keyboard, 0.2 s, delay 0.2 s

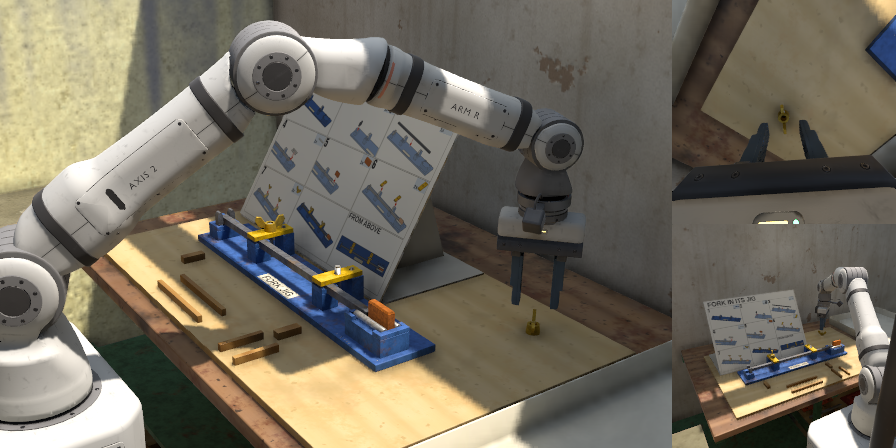R 272 566 1153, 0 100 0, -97 0 26, 40. Base. Camera 632, 0 37 93, 100 0 0

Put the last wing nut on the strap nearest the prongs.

> f15
